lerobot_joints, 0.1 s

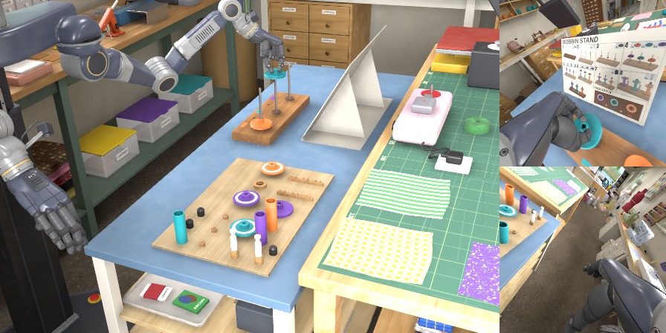R joints 43 49 -34 118 35 -115 18, 457 -257 173, 0 0 -100, 100 0 0, 96, tips 15 -12 123, 21 106 124, 4 106 125, -13 107 122, -28 104 102. L joints 83 68 -31 66 43 -85 19, 394 709 186, 26 -16 -95, -51 -86 1, 6, tips 15 -31 124, 16 -59 125, 6 -44 64, -10 -43 57, -21 -42 52. Torso joints 527. Base. Camera 1282 -827 808, -48 73 -48, 85 53 -5
{"right_j1.pos": 43.0, "right_j2.pos": 48.7, "right_j3.pos": -34.3, "right_j4.pos": 118.1, "right_j5.pos": 34.6, "right_j6.pos": -115.2, "right_j7.pos": 17.8, "right_grip.pos": 100, "right_thumb_x.pos": 15.0, "right_thumb_y.pos": -11.9, "right_thumb_z.pos": 123.1, "right_index_x.pos": 21.1, "right_index_y.pos": 105.6, "right_index_z.pos": 124.2, "right_middle_x.pos": 4.0, "right_middle_y.pos": 106.2, "right_middle_z.pos": 125.3, "right_ring_x.pos": -12.5, "right_ring_y.pos": 106.7, "right_ring_z.pos": 121.6, "right_little_x.pos": -28.2, "right_little_y.pos": 104.3, "right_little_z.pos": 102.2, "left_j1.pos": 83.4, "left_j2.pos": 67.6, "left_j3.pos": -31.1, "left_j4.pos": 65.8, "left_j5.pos": 43.1, "left_j6.pos": -84.7, "left_j7.pos": 19.1, "left_grip.pos": 6, "left_thumb_x.pos": 15.5, "left_thumb_y.pos": -31.3, "left_thumb_z.pos": 123.8, "left_index_x.pos": 15.8, "left_index_y.pos": -59.2, "left_index_z.pos": 125.3, "left_middle_x.pos": 6.2, "left_middle_y.pos": -44.5, "left_middle_z.pos": 64.0, "left_ring_x.pos": -10.0, "left_ring_y.pos": -42.5, "left_ring_z.pos": 57.2, "left_little_x.pos": -21.5, "left_little_y.pos": -41.7, "left_little_z.pos": 52.0, "t1.pos": 527.3, "forward.pos": 0.0, "left.pos": 0.0, "turn_left.pos": 0.0}

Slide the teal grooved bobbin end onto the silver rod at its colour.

{"right_j1.pos": 43.0, "right_j2.pos": 48.7, "right_j3.pos": -34.3, "right_j4.pos": 118.1, "right_j5.pos": 34.6, "right_j6.pos": -115.2, "right_j7.pos": 17.8, "right_grip.pos": 100, "right_thumb_x.pos": 14.9, "right_thumb_y.pos": -11.9, "right_thumb_z.pos": 123.1, "right_index_x.pos": 21.1, "right_index_y.pos": 105.6, "right_index_z.pos": 124.3, "right_middle_x.pos": 3.9, "right_middle_y.pos": 106.2, "right_middle_z.pos": 125.3, "right_ring_x.pos": -12.6, "right_ring_y.pos": 106.7, "right_ring_z.pos": 121.6, "right_little_x.pos": -28.2, "right_little_y.pos": 104.3, "right_little_z.pos": 102.2, "left_j1.pos": 83.8, "left_j2.pos": 64.5, "left_j3.pos": -31.5, "left_j4.pos": 66.5, "left_j5.pos": 42.1, "left_j6.pos": -82.7, "left_j7.pos": 18.2, "left_grip.pos": 0, "left_thumb_x.pos": 15.7, "left_thumb_y.pos": -37.5, "left_thumb_z.pos": 122.0, "left_index_x.pos": 16.6, "left_index_y.pos": -53.1, "left_index_z.pos": 123.4, "left_middle_x.pos": 6.1, "left_middle_y.pos": -44.4, "left_middle_z.pos": 64.1, "left_ring_x.pos": -10.1, "left_ring_y.pos": -42.6, "left_ring_z.pos": 57.2, "left_little_x.pos": -21.6, "left_little_y.pos": -41.8, "left_little_z.pos": 51.3, "t1.pos": 527.3, "forward.pos": 0.0, "left.pos": 0.0, "turn_left.pos": 0.0}
